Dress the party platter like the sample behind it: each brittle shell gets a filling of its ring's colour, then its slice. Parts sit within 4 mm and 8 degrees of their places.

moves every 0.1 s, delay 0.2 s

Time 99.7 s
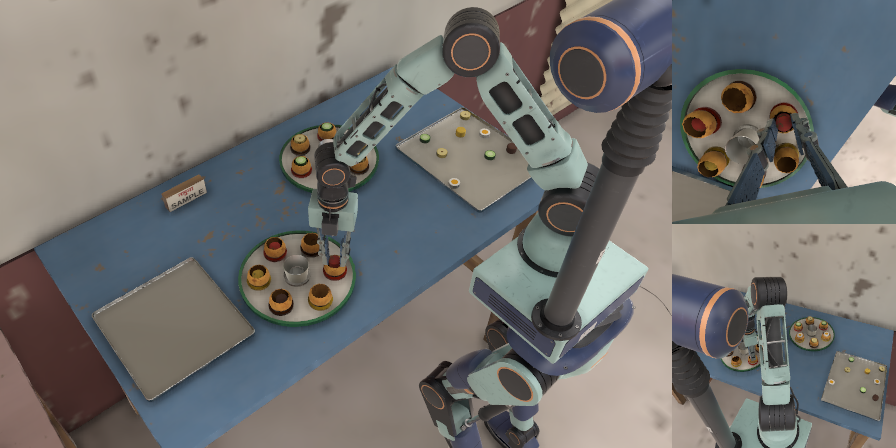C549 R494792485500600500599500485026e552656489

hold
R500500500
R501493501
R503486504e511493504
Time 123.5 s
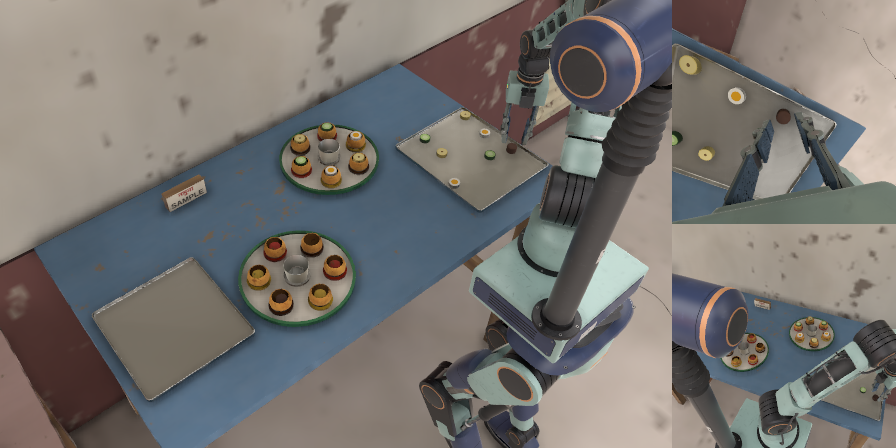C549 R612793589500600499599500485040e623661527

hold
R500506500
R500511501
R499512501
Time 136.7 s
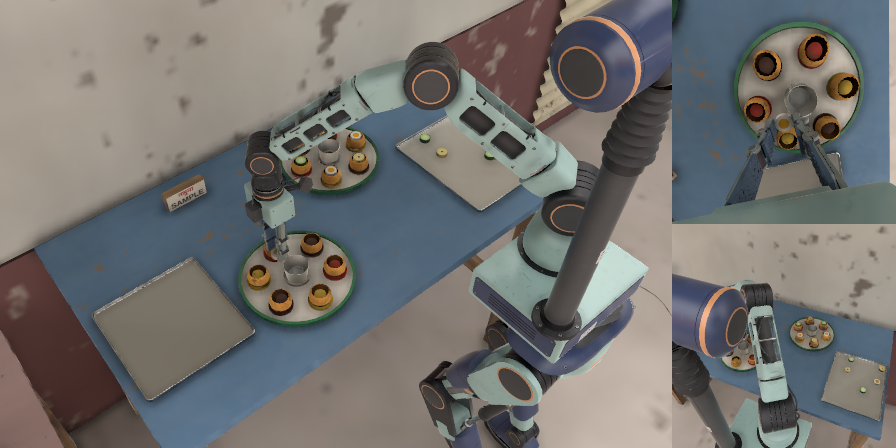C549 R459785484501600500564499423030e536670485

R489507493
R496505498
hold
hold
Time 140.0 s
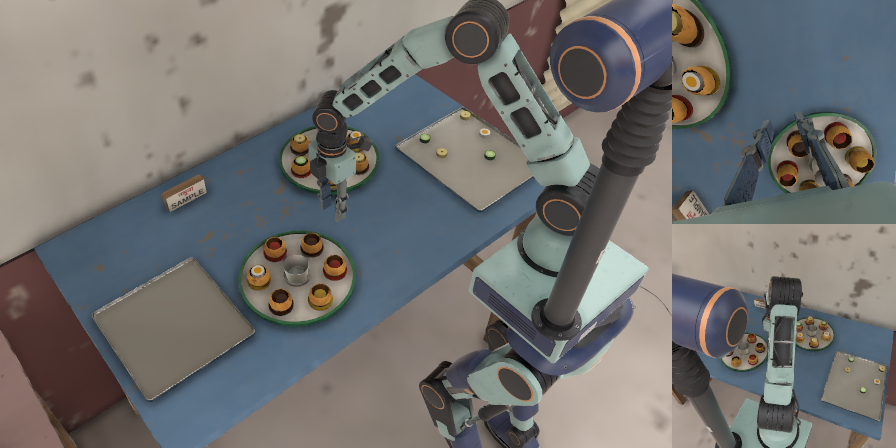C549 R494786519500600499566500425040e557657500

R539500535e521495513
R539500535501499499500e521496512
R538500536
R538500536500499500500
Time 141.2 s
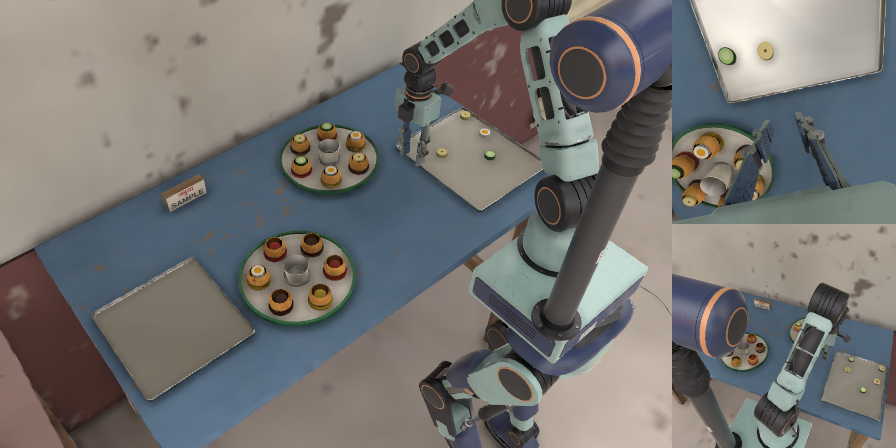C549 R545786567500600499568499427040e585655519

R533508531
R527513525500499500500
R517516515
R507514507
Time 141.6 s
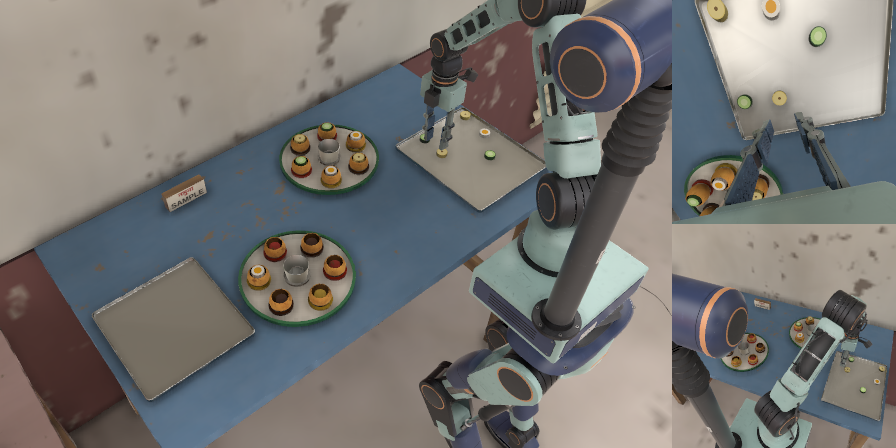C549 R560788582500600499569500428040e593659525

R501508502
R500503500
hold
hold
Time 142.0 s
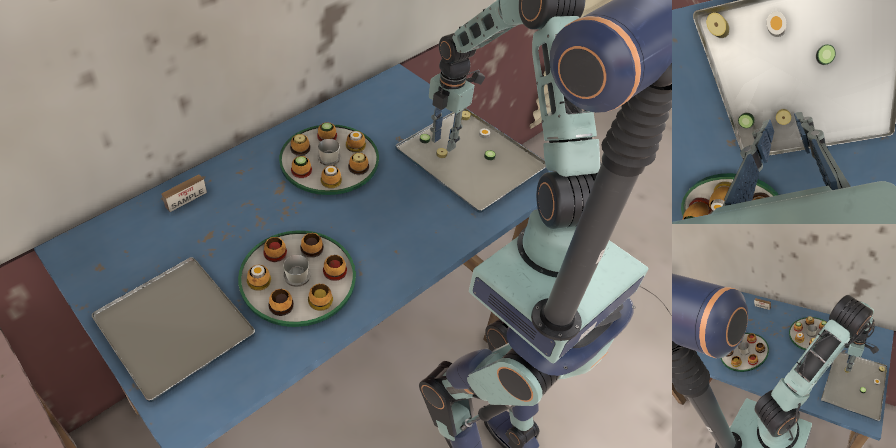C549 R565793586500600499570499428040e595663530

R499507500
R500515500
R500517500
R499513500
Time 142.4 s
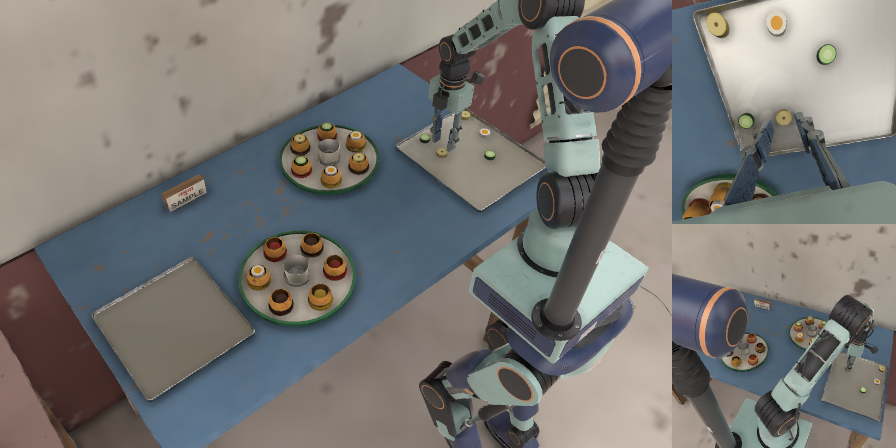C549 R565794586500600499570500428040e594663530

R500507500
R500504500
hold
R500501500
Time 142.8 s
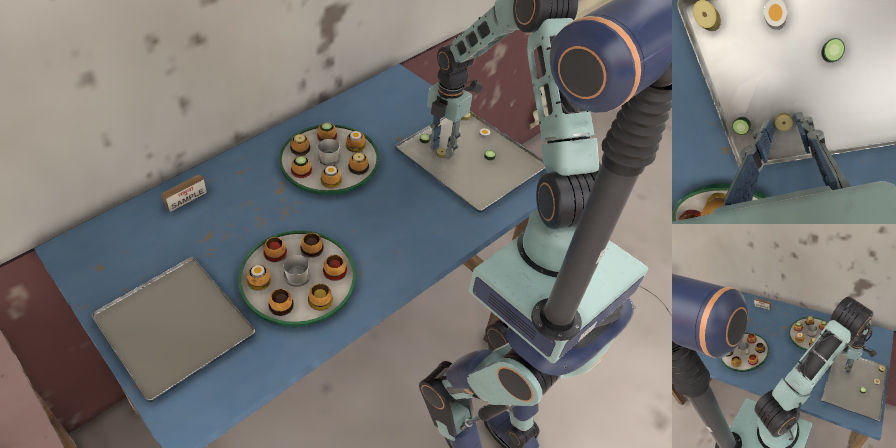C549 R565800586500600499570499428040e593666533

R500500500501500500489
hold
hold
hold
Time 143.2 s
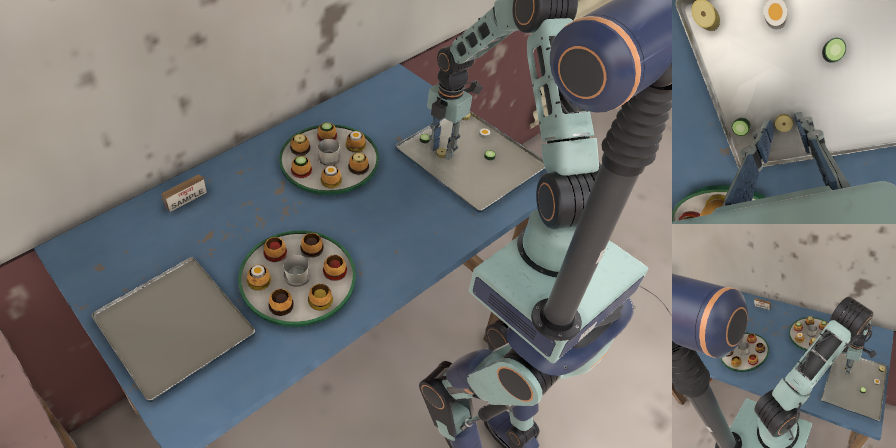C549 R565801586500600500570500428037e593666533

R500499500
R500492500
R499483498
R494473492
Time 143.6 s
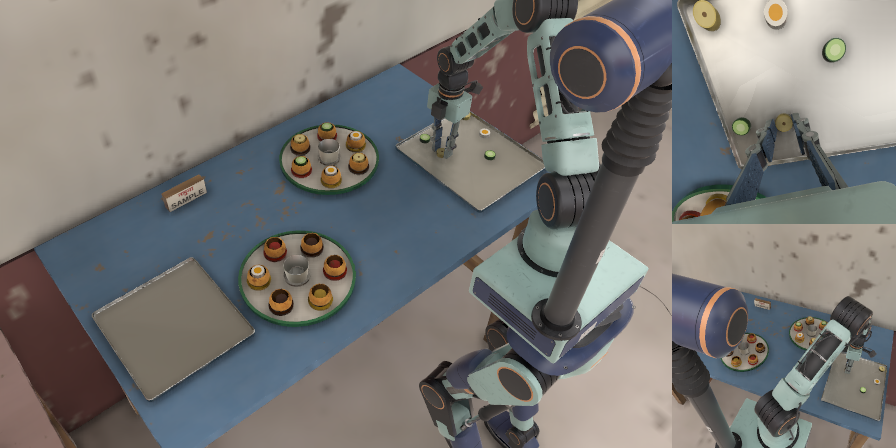C549 R565800586500600500570500428029e593666533

R487467484e501480480
R477472473
R471482464
R466493459
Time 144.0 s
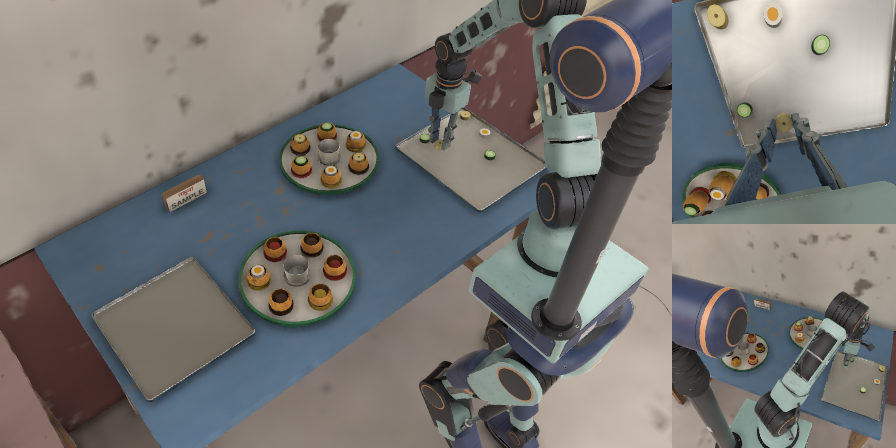C549 R561788581500600501569501428029e594659526

R465498458
R465500458
R465500457499500500500
R465500457e485496486
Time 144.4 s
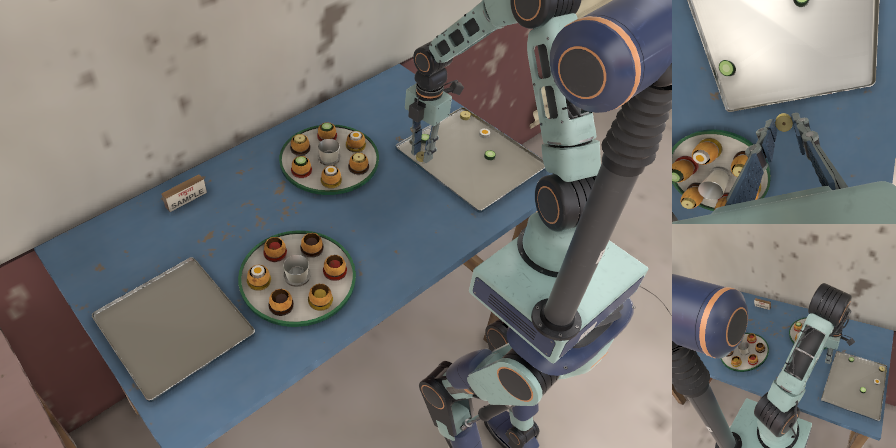C549 R546785563500600501570500428029e587653516

R465500458
R465500458
R465500458
R465500458
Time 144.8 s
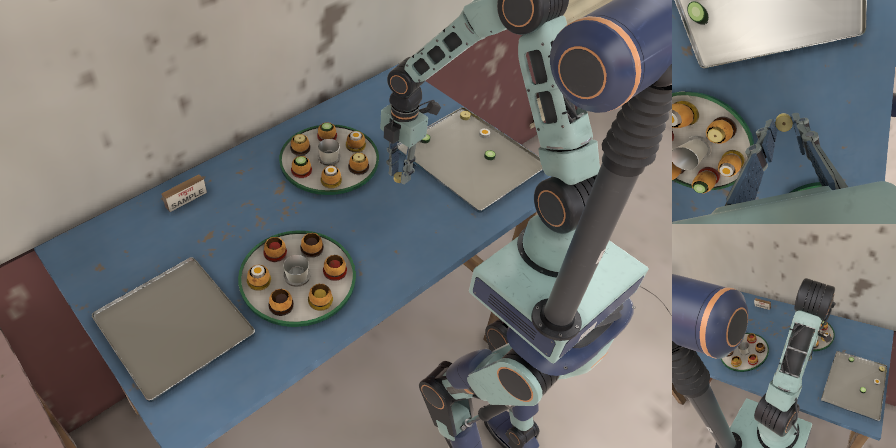C549 R531785544500600500570500428029e579650509

R465500458
R465500459
R465500458e482503489
R466500458
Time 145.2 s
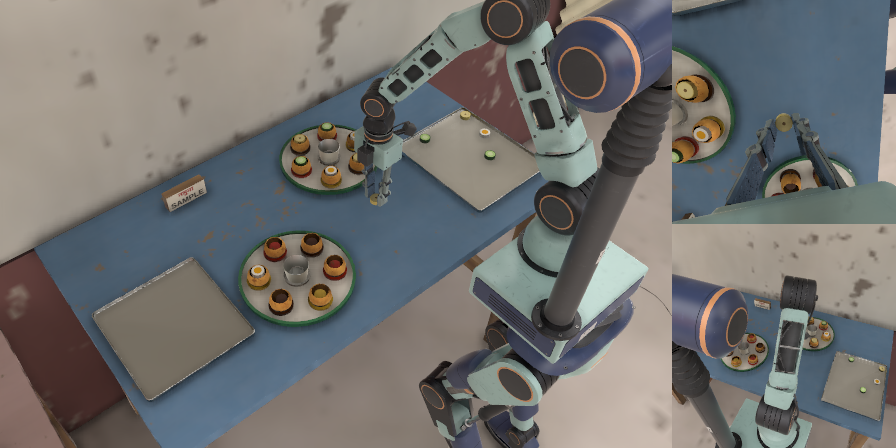C549 R516785525501600500570500428029e571650501

R466500458
R465500458
R465500458
R465500457
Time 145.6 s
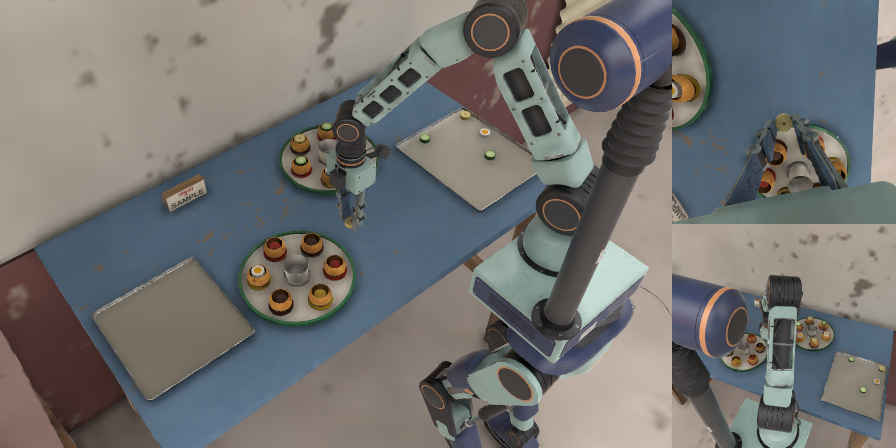C549 R501785507501600500570500428029e562651495

R465500458
R466500458e479513487
R466500458
R465500458
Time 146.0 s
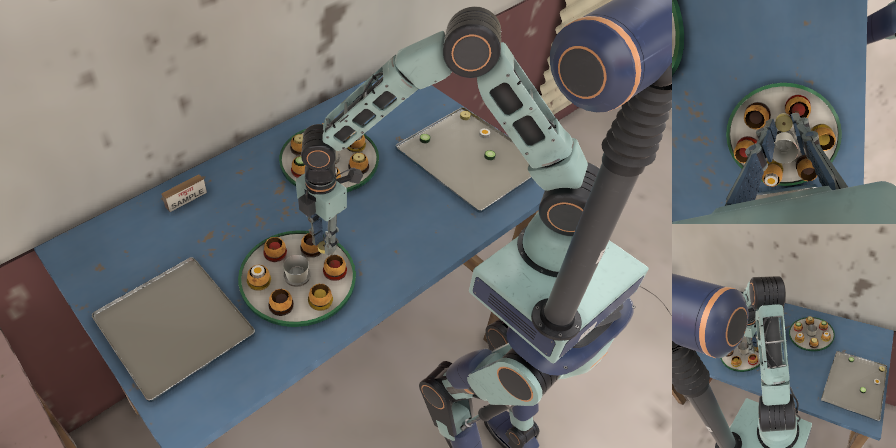C549 R486785488501600500570500428029e552655487

R465500458
R469501462
R474503468
R482506479
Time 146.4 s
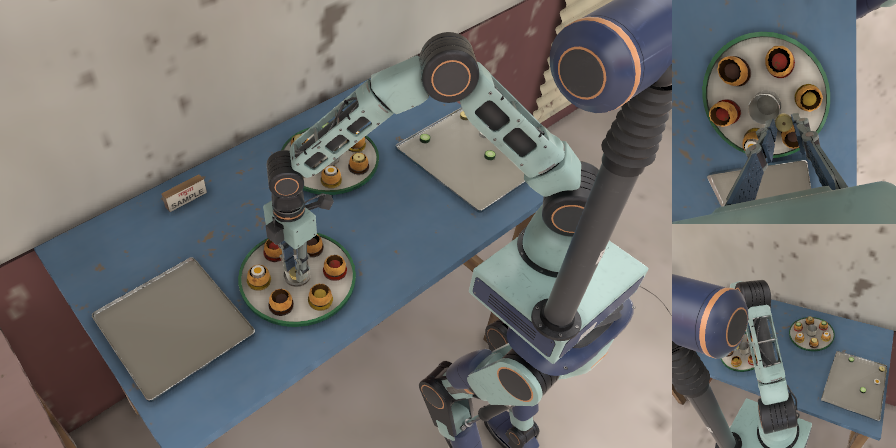C549 R471785469501600500570499428029e542662480

R490507489
R496505496
hold
hold
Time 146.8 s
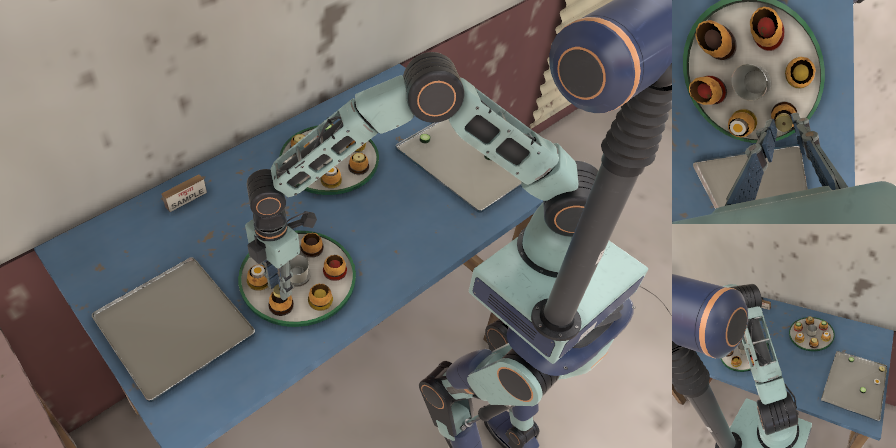C549 R464787461501600500570500428029e536668474

hold
R500504501
R500508500
R501509500
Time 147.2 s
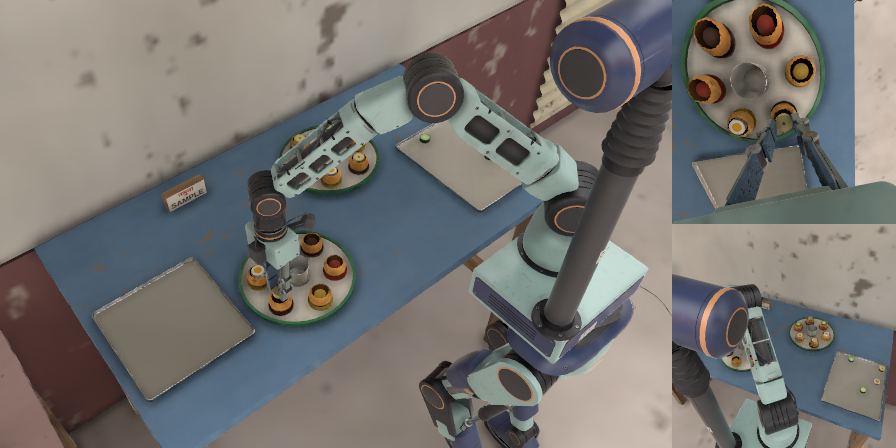C549 R464788461500600500570500428029e536668474

R501507500
R500505501
hold
R499501500
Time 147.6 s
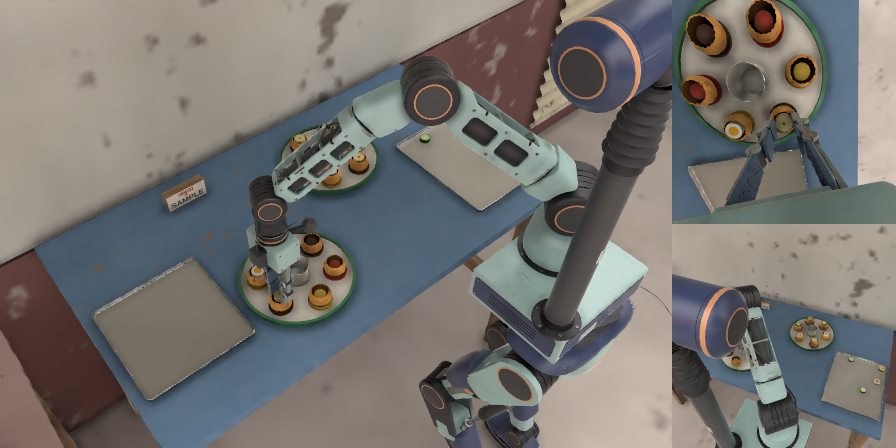C549 R464791461500600500570500428029e535670474

R500500500500500500511
hold
R500500500
hold
R500499500
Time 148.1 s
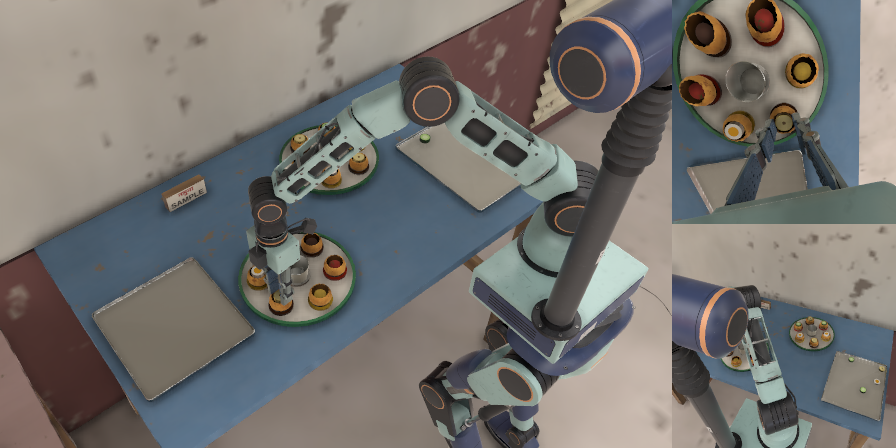C549 R464792461500600500570500428035e534670474

R502493503
R505487508499499500500
R513486519499495500500
R521490531500491500500e518484521
